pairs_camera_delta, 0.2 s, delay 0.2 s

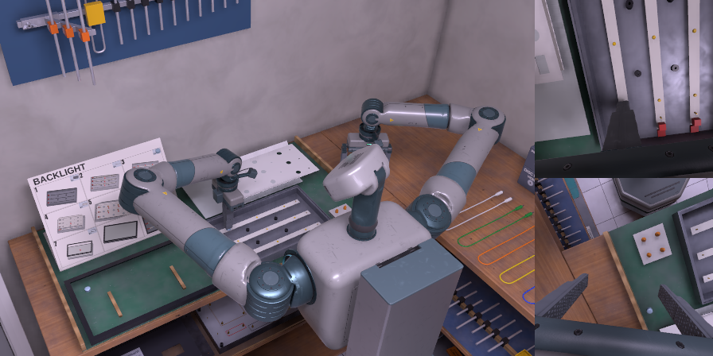R 325 -8 1999, -2 77 64, -100 0 -4, 128. L -129 153 1923, -3 77 64, 52 56 -65, 0. Base. Camera 1393, 2 -77 -64

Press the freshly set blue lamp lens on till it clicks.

R: position x=-1 y=+0 z=+2 rotation rx=-0.1 ry=+0.1 rz=-0.1 | L: position x=-21 y=-12 z=-27 rotation rx=-0.2 ry=+0.1 rz=-0.1 | base forward=+0 left=+0 turn_left=+0.0
